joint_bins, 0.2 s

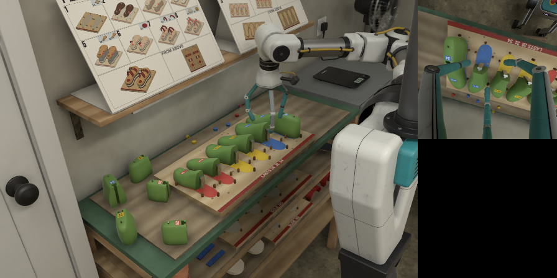R joints 84 69 -77 123 83 -97 -23, 511 -358 130, 6 -9 -99, 25 97 -8, 90, tips 0 -52 199, 44 26 199, -45 26 199. Torso joints 318. Base. Camera -147 606 785, 59 -61 -53, -74 -67 -5

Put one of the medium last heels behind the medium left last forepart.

127 108 128 133 126 122 155 132 128 128 128 128 128 128 128 128 128 128 128 128 128
